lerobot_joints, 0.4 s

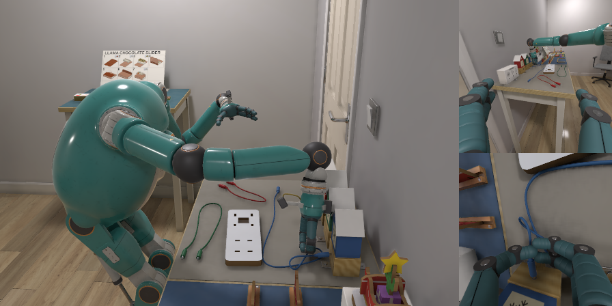R joints 89 72 -56 59 -113 100 101, 583 -538 29, -9 -34 -94, 7 94 -35, 0, tips 0 -6 129, 12 4 130, -12 5 130. L joints 30 28 31 126 -71 84 -137, 403 185 147, 25 -97 -7, -96 -24 -13, 126, tips 0 75 145, 12 -74 147, -12 -74 147. Torso joints 399. Base. Camera 430 -1385 623, -3 93 -37, 100 3 -2
{"right_j1.pos": 89.4, "right_j2.pos": 71.5, "right_j3.pos": -55.8, "right_j4.pos": 59.0, "right_j5.pos": -112.9, "right_j6.pos": 100.2, "right_j7.pos": 100.5, "right_grip.pos": 0, "right_thumb_x.pos": 0.0, "right_thumb_y.pos": -6.0, "right_thumb_z.pos": 128.7, "right_index_x.pos": 11.5, "right_index_y.pos": 3.9, "right_index_z.pos": 130.3, "right_middle_x.pos": -11.5, "right_middle_y.pos": 4.6, "right_middle_z.pos": 130.2, "left_j1.pos": 29.9, "left_j2.pos": 28.4, "left_j3.pos": 30.7, "left_j4.pos": 125.9, "left_j5.pos": -70.5, "left_j6.pos": 84.1, "left_j7.pos": -137.0, "left_grip.pos": 100, "left_thumb_x.pos": 0.0, "left_thumb_y.pos": 75.2, "left_thumb_z.pos": 145.4, "left_index_x.pos": 11.5, "left_index_y.pos": -74.1, "left_index_z.pos": 146.5, "left_middle_x.pos": -11.5, "left_middle_y.pos": -74.1, "left_middle_z.pos": 146.5, "t1.pos": 399.2, "forward.pos": 0.0, "left.pos": 0.0, "turn_left.pos": 0.0}

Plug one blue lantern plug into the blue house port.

{"right_j1.pos": 90.1, "right_j2.pos": 70.6, "right_j3.pos": -56.0, "right_j4.pos": 57.5, "right_j5.pos": -113.3, "right_j6.pos": 100.1, "right_j7.pos": 99.9, "right_grip.pos": 0, "right_thumb_x.pos": 0.0, "right_thumb_y.pos": -5.5, "right_thumb_z.pos": 128.4, "right_index_x.pos": 11.5, "right_index_y.pos": 3.6, "right_index_z.pos": 130.3, "right_middle_x.pos": -11.5, "right_middle_y.pos": 3.9, "right_middle_z.pos": 130.0, "left_j1.pos": 29.9, "left_j2.pos": 28.4, "left_j3.pos": 30.7, "left_j4.pos": 125.9, "left_j5.pos": -70.5, "left_j6.pos": 84.1, "left_j7.pos": -137.0, "left_grip.pos": 100, "left_thumb_x.pos": 0.0, "left_thumb_y.pos": 75.2, "left_thumb_z.pos": 145.4, "left_index_x.pos": 11.5, "left_index_y.pos": -74.1, "left_index_z.pos": 146.5, "left_middle_x.pos": -11.5, "left_middle_y.pos": -74.1, "left_middle_z.pos": 146.5, "t1.pos": 399.2, "forward.pos": 0.1, "left.pos": 0.0, "turn_left.pos": 0.0}
